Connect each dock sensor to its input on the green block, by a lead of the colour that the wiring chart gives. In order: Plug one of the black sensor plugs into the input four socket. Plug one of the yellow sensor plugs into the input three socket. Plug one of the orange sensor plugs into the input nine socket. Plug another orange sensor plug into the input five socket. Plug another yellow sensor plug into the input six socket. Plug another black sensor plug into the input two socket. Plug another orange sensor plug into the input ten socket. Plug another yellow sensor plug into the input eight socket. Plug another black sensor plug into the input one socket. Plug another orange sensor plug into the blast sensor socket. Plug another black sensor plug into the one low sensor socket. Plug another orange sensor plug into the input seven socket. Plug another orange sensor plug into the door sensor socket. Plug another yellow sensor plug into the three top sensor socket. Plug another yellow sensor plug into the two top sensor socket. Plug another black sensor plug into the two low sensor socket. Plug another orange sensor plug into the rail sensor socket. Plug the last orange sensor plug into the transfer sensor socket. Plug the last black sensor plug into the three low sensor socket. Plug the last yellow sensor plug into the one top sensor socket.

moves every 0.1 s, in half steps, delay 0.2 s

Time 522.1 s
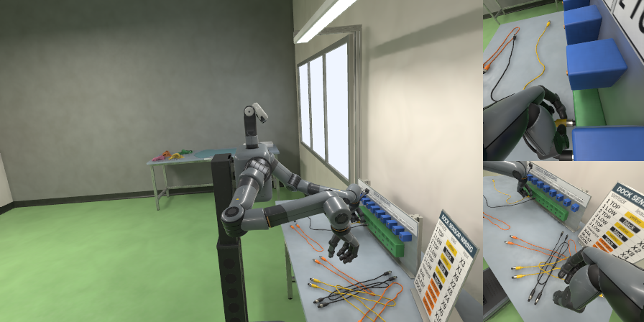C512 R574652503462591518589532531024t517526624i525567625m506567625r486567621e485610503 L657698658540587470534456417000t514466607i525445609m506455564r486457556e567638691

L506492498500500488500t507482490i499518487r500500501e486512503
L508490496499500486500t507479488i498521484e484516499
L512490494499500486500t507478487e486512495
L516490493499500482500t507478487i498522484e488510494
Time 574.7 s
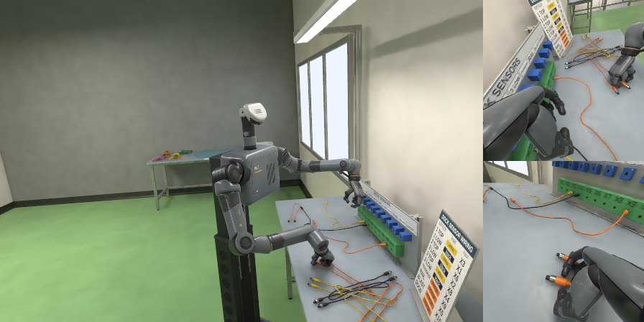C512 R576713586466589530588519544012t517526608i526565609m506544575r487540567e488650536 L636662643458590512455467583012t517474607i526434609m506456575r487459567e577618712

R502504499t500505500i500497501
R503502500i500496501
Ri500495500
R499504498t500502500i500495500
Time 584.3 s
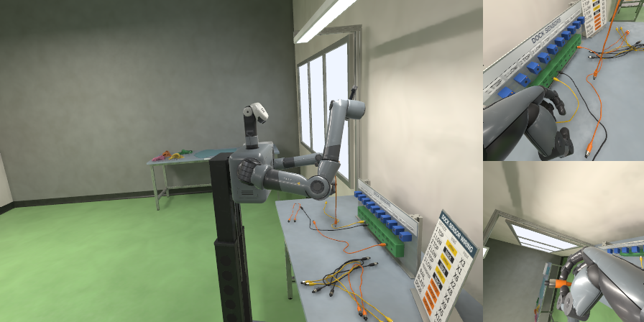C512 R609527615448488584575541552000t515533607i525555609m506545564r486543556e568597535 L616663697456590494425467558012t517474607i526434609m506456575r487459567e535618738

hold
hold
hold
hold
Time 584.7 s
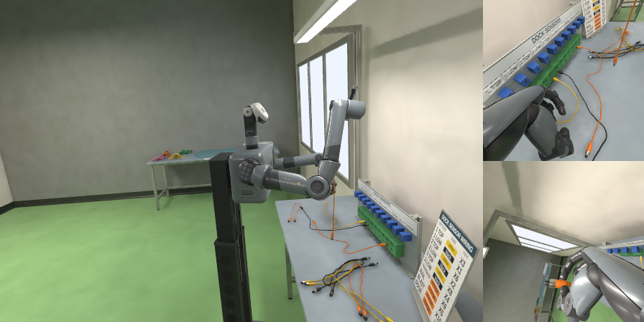C512 R609527615448488584575541552000t515533607i525555609m506545564r486543556e568597535 L616663697456590494425467558012t517474607i526434609m506456575r487459567e535618738

hold
hold
hold
hold
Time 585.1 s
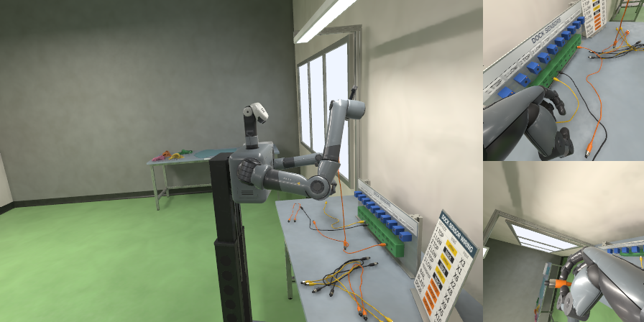C512 R609527615448488584575541552000t515533607i525555609m506545564r486543556e568597535 L616663697456590494425467558012t517474607i526434609m506456575r487459567e535618738

B500500502
B500500510
B500500523
L499500502 B500500537
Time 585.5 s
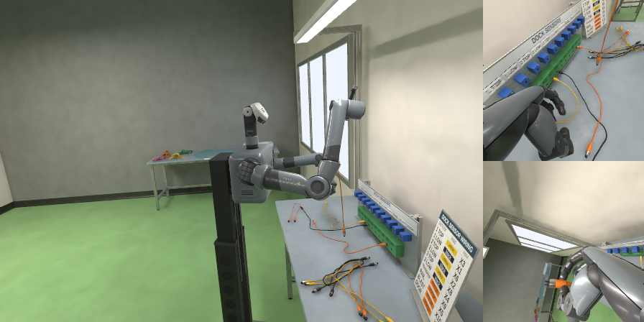C512 R609527615448488584575541552000t515533607i525555609m506545564r486543556e568597535 L616663697456590494425467558012t517474607i526434609m506456575r487459567e534618738

R499500506t505513494 B500500548
Rt504509496i499491495 B500500557
Rt504506498i500495497 L499500504 B500500564
R498498502 B500500571
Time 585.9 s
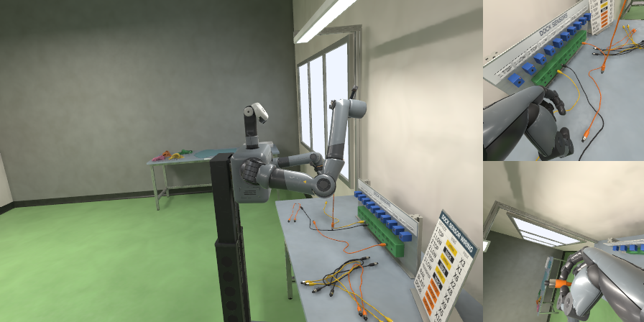C512 R610527626440488579569541559000t516533607i525555609m506545564r486543556e576597542 L609662709457590490420467550012t517474607i526434609m506456575r487459567e523618741

B500500575
Rt502506497 L498500500 B500500578
B500500577
B500500575
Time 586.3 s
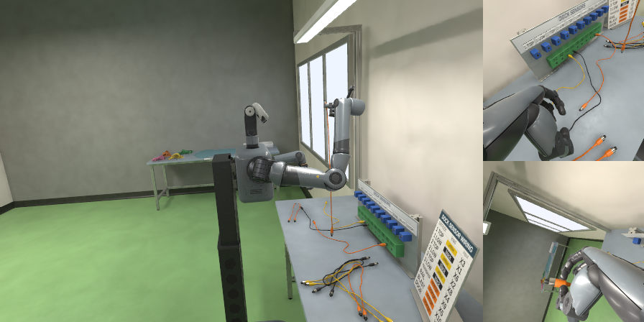C512 R607527650425488565556541572001t517533608i525556609m506545564r486543556e591597561 L588663731460590481411467533012t517474607i526434609m506456575r487459567e498618744

B500500571
B500500564
B500500556
B500500545
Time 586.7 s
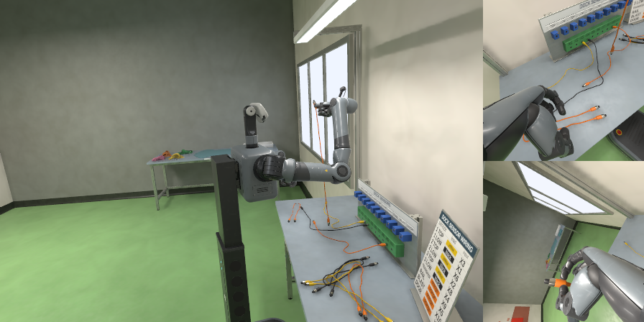C512 R598527674412488546538541583001t517533607i525556609m506545564r486543556e603597584 L562663749465590473406467512012t517474607i526434609m506456575r487459567e471618741

R501500496 L501498496 B500500535
B500500523
R502500495 L503500497 B500500510
hold
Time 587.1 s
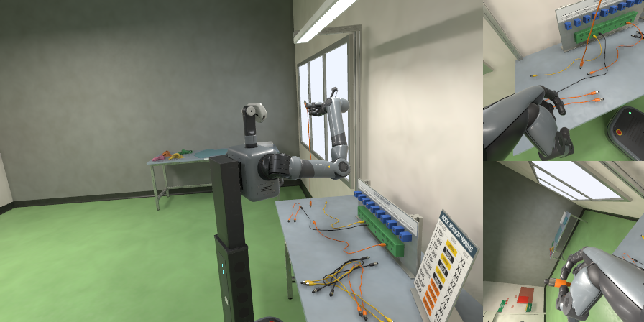C512 R589527689406488533526541588001t517533607i525556609m506545564r486543556e608597600 L543663757470590468405468498012t517474607i526434609m506456575r487459567e454618736

L504498497
hold
hold
hold
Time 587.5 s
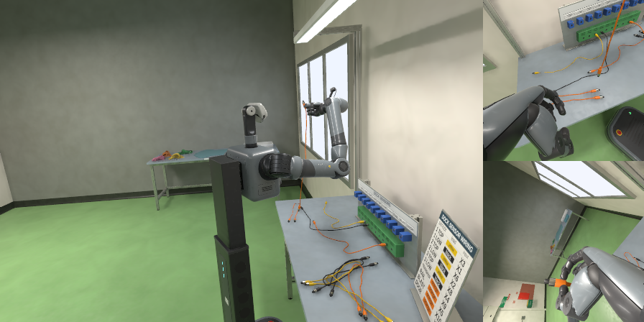C512 R588527690406488531524541588001t517533607i525556609m506545564r486543556e608597602 L541663757470590468406467496012t517474607i526434609m506456575r487459567e452618736

hold
Rt501506498
hold
hold
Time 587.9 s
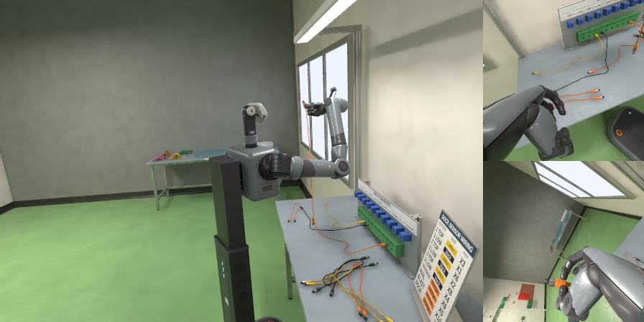C512 R588527690406488531524541588001t517533607i525556609m506545564r486543556e608597601 L541663757470590468406467496012t517474607i526434609m506456575r487459567e452618736

hold
hold
hold
hold
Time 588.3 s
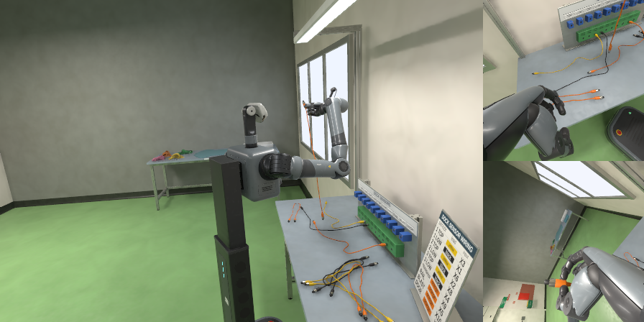C512 R588527689406488531524541588001t516533608i525556609m506545564r486543556e608597601 L541662757470590468406467496012t517474607i526434609m506456575r487459567e452618736

hold
hold
hold
hold
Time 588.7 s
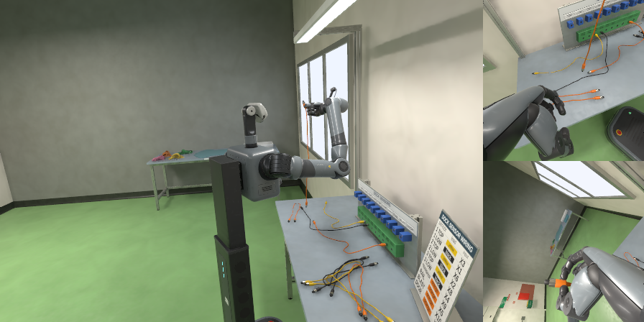C512 R588527690406488531524541588001t516533608i525556609m506545564r486543556e608597601 L541663757470590468406467496012t517474607i526434609m506456575r487459567e452618736

hold
hold
hold
hold
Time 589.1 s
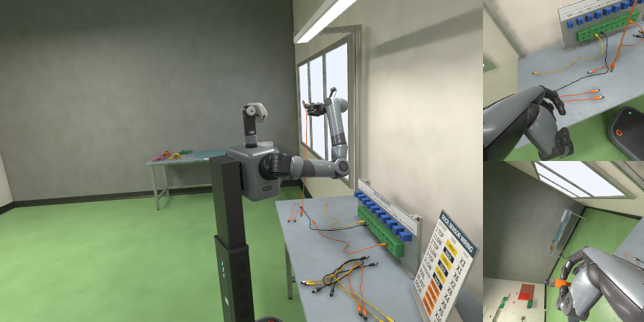C512 R588527690406488531524541588001t516533608i525556609m506545564r486543556e608597601 L541663757470590468406467496012t517474607i526434609m506456575r487459567e452618736

hold
hold
hold
hold
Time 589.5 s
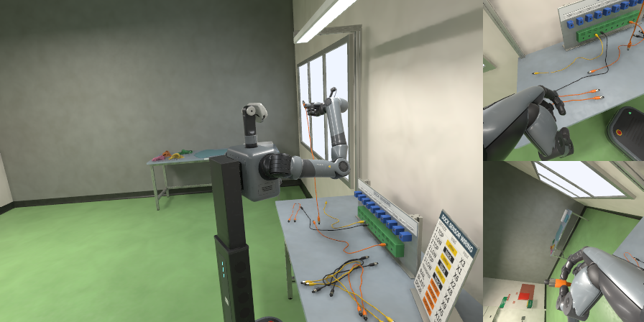C512 R588527690406488531524541588001t516533608i525556609m506545564r486543556e608597601 L541663757470590468406467496012t517474607i526434609m506456575r487459567e452618736

hold
hold
hold
hold
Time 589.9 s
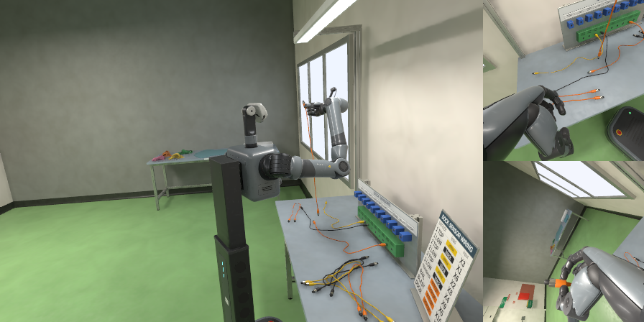C512 R588527690406488531524541588001t516533608i525556609m506545564r486543556e608597601 L541663757470590468406467496012t517474607i526434609m506456575r487459567e452618736

hold
hold
hold
hold
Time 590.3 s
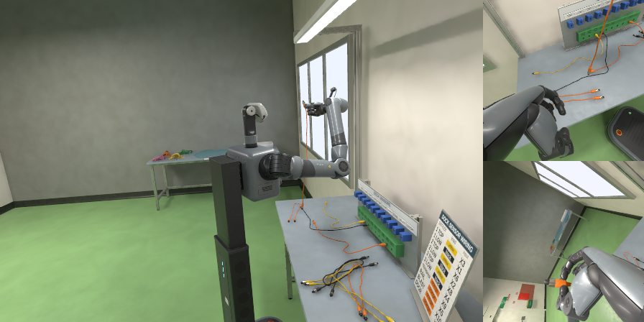C512 R588527690406488531524541588001t516533608i525556609m506545564r486543556e608597601 L541663757470590468406467496012t517474607i526434609m506456575r487459567e452618736

hold
hold
hold
hold
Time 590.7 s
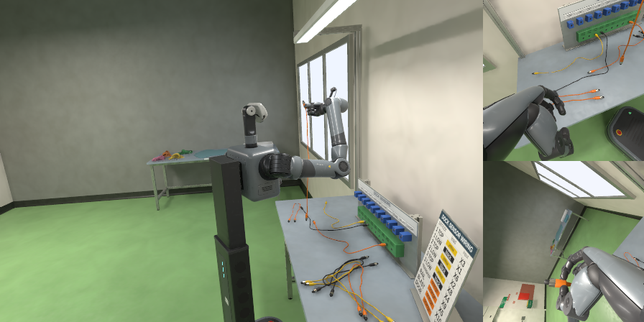C512 R588527690406488531524541588001t516533608i525556609m506545564r486543556e608597601 L541663757470590468406467496012t517474607i526434609m506456575r487459567e452618736

hold
hold
hold
hold
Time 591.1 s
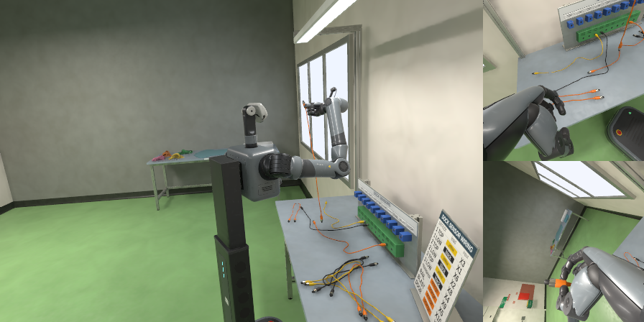C512 R588527690406488531524541588001t516533608i525556609m506545564r486543556e608597601 L541663757470590468406467496012t517474607i526434609m506456575r487459567e452618736

hold
Rt501505498i500494496
hold
hold
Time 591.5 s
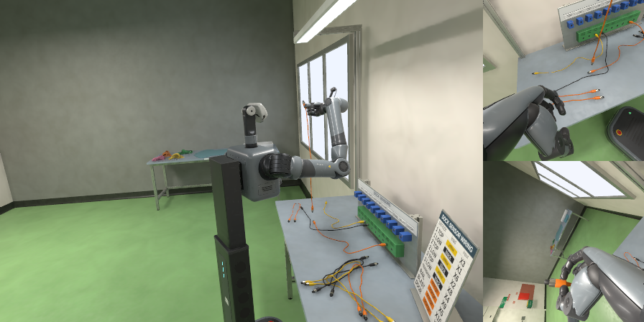C512 R588527690406488531524541588001t516533608i525556609m506545564r486543556e608597601 L541663757470590468406467496012t517474607i526434609m506456575r487459567e452618736

hold
hold
hold
hold
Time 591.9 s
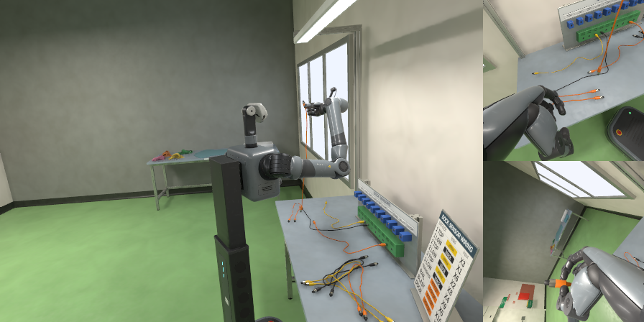C512 R588527690406488531524541588001t516533607i525556609m506545564r486543556e608597601 L541663757470590468406467496012t517474607i526434609m506456575r487459567e452618736

hold
hold
hold
hold
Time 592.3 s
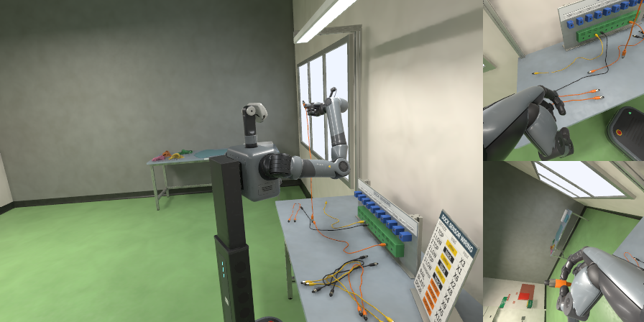C512 R588527690406488531524541588001t516533607i525556609m506545564r486543556e608597601 L541663757470590468406467496012t517474607i526434609m506456575r487459567e452618736

hold
hold
hold
hold
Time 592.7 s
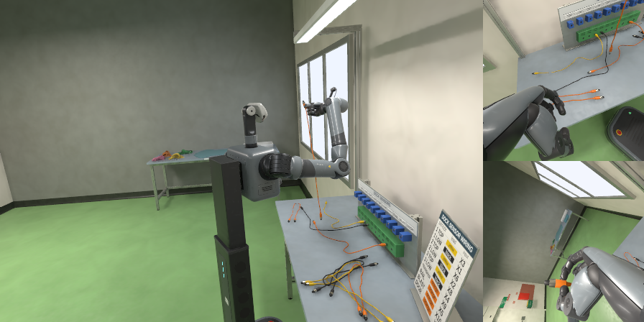C512 R588527690406488531524541588001t516533607i525556609m506545564r486543556e608597601 L541663757470590468406467496012t517474607i526434609m506456575r487459567e452618736

hold
hold
hold
hold
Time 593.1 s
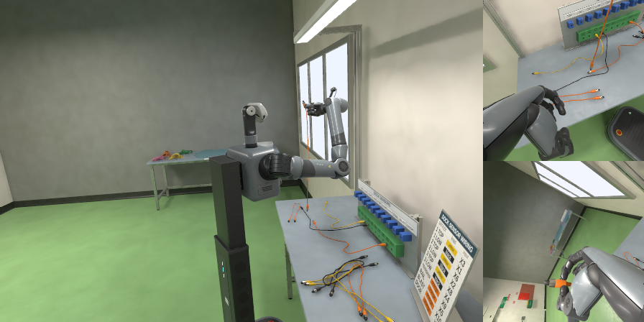C512 R588527690406488531524541588001t516533607i525556609m506545564r486543556e608597601 L541663757470590468406467496012t517474607i526434609m506456575r487459567e452618736

hold
hold
hold
hold
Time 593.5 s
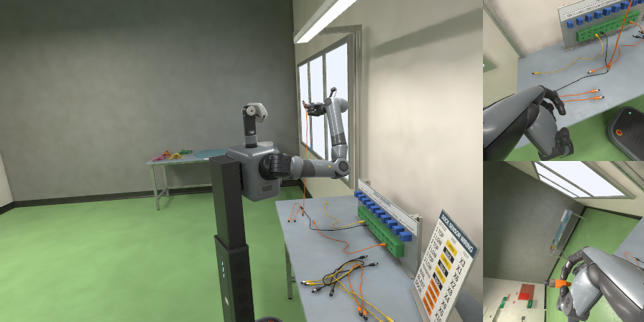C512 R588527690406488531524541588001t516533607i525556609m506545564r486543556e608597601 L541663757470590468406467496012t517474607i526434609m506456575r487459567e452618736

hold
hold
hold
hold
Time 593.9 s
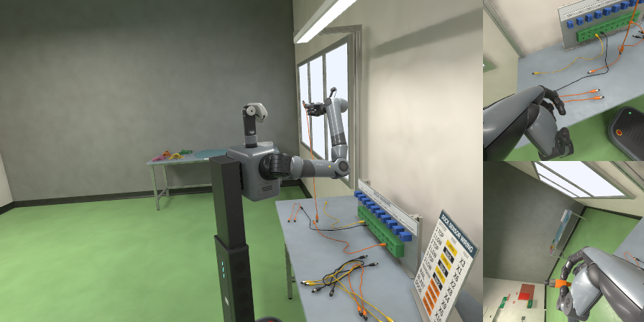C512 R588527690406488531524541588001t516533607i525556609m506545564r486543556e608597601 L541663757470590468406467496012t517474607i526434609m506456575r487459567e452618736

hold
hold
hold
R501500507500502500500
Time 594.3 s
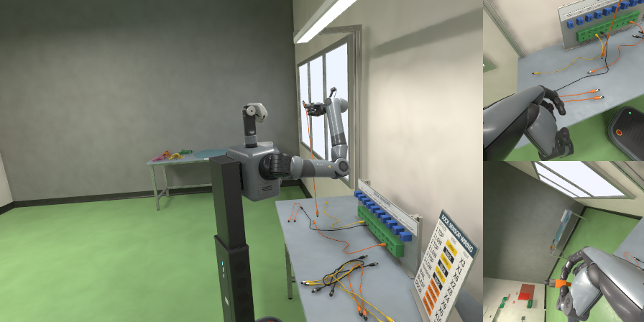C512 R588527690406488531524541588001t516533607i525556609m506545564r486543556e608597601 L541663757470590468406467496012t517474607i526434609m506456575r487459567e452618736

R505502518500504500500
R507502528500506500500
R510502535502510501500
R514504546503514499500
